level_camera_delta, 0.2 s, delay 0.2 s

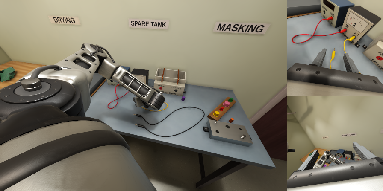R 128 -80 155, -41 7 91, 91 14 40, 110. L -25 442 472, -36 59 72, 89 0 45, 56. Base. Head 50 42. Camera 498, 0 67 74, 100 0 0

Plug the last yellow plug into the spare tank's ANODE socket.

R500500500 L498505503500500500500 B500500500 E500500
